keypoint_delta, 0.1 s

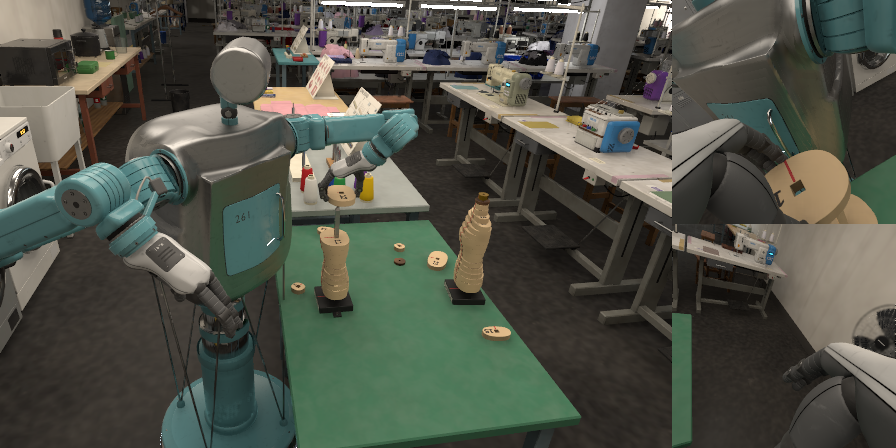R -173 443 570, 17 95 26, 83 0 -56, 96, tips 15 -11 123, 21 103 125, 4 104 125. L 38 496 1136, -6 95 31, 98 0 19, 67, tips 16 -8 125, 21 -90 126, 4 -90 125. Base. Camera 866, 2 46 89, 100 -4 0

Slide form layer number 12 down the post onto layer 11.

R500500499t500499500i500501500m500500500 L495503521486499498515499504t501471496i499520499m500509500 B500500500
